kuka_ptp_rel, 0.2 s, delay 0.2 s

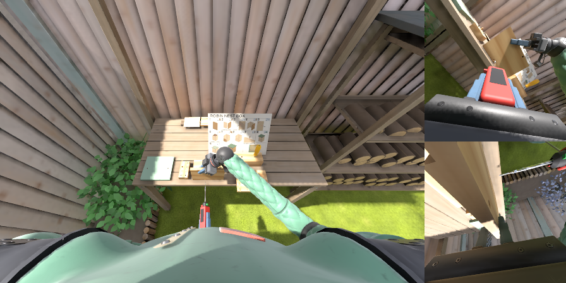R joints 9 22 -42 117 48 -76 139, 507 70 887, 0 63 -78, -100 -1 0, 16. L joints 8 32 -100 105 -85 -98 -27, 288 42 780, 100 2 0, 1 -71 70, 42. Torso joints 891. Base. Head 0 52. Camera 132 1 1643, 61 0 -79, 0 -100 0

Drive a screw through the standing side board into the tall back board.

R: PTP_REL {A1 0.23, A2 -0.13, A3 0.05, A4 -0.52, A5 0.20, A6 0.09, A7 -0.27}
R: GRIP(0.0)
L: PTP_REL {A1 0.03, A2 0.01, A3 0.03, A4 0.02, A5 0.07, A6 0.05, A7 -0.01}
L: GRIP(32.0)
